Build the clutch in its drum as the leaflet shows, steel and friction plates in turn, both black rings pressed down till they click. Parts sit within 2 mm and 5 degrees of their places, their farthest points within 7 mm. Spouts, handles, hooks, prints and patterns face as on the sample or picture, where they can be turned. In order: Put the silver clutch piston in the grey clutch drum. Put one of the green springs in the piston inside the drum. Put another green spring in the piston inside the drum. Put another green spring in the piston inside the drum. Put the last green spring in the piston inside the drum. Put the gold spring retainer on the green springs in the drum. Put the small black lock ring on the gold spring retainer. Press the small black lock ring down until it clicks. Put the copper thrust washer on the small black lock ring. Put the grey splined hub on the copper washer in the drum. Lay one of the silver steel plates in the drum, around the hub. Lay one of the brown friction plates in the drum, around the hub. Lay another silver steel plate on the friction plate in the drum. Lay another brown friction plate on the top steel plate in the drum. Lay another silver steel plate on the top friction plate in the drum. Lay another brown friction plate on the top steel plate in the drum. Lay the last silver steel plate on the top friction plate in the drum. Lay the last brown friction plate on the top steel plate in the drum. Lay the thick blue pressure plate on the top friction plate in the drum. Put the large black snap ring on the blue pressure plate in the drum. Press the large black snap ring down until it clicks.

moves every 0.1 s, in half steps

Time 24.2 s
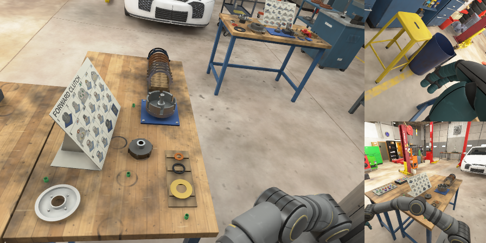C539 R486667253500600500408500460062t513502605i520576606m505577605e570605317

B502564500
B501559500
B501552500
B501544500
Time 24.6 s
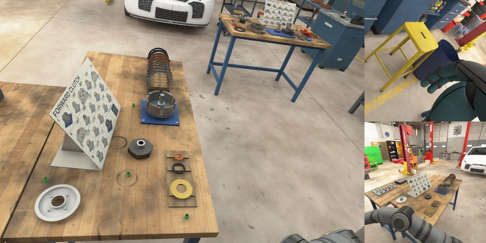C539 R488667230500600500408500460062t513502605i520576606m505577605e572605292

B501535500
B501525500
B501515500
B502507500
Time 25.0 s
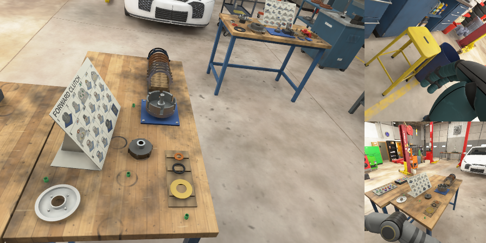C539 R489667220500600500408500460062t513502605i520576606m505577605e573605281

B510506500
B524512500
B538520500
B546525501
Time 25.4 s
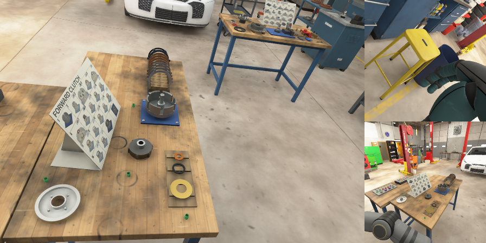C539 R479667214500600500408500460062t513502605i520576606m505577605e565605275

B548525501
B543522500
B532517500
B517509500
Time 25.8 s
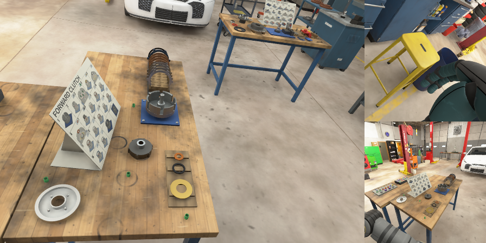C539 R463667203501600500408500460062t513502605i520576606m505577605e549605264

B509504500
B514503500
B527507500
B541510500
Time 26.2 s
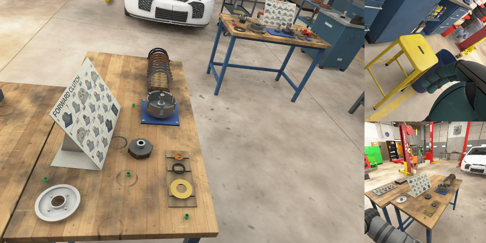C539 R457666201500600500408500460062t513502605i520576606m505577605e542605262

B552513500
B559515500
B562517500
B563517499
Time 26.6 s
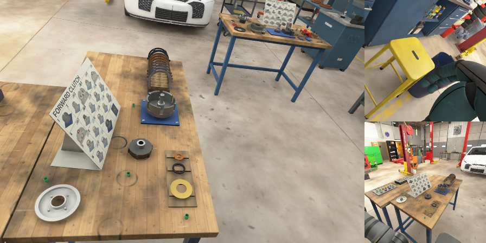C539 R433667191500600500408500460062t513502605i520576606m505577605e520605253

B560516499
B553513500
B544511500
B532508500
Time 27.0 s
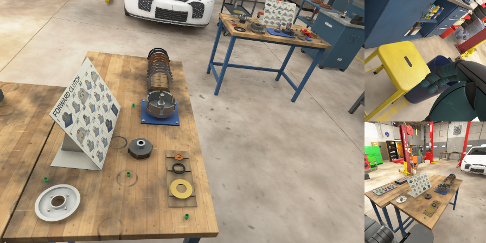C539 R412667184500600500408500460062t513502605i520576606m505577605e498605245

B518505500
hold
hold
hold
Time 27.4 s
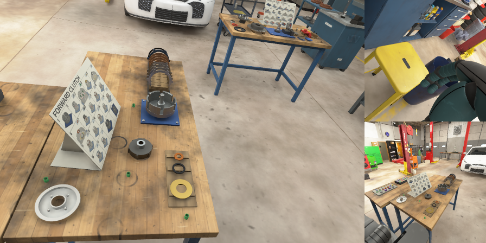C539 R410667183500600500408500460062t513502605i520576606m505577605e494605243

hold
hold
hold
hold
R501500514500504500500
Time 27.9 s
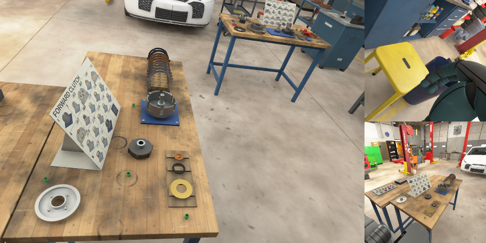C539 R410667183500600500408500460062t513502605i520576606m505577605e494605243

R502500532500508500500
R505502561500516500500
R508504588500524500500
R509504610500530500500
